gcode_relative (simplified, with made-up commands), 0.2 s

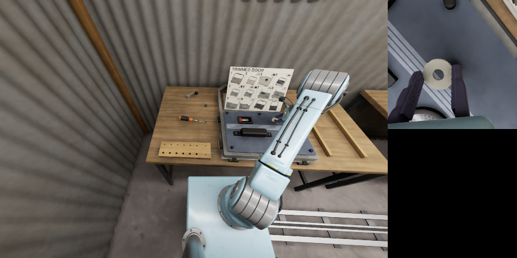R 539 -341 118, 25 40 -88, 84 -53 0, 41. Base. Head 0 55. Camera 12 185 742, 57 0 -82, 0 -100 0

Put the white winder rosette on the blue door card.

G91 G1 X11.4 Y-11.9 Z-2.4 A-0.5 B0.1 C0.6 S1.5
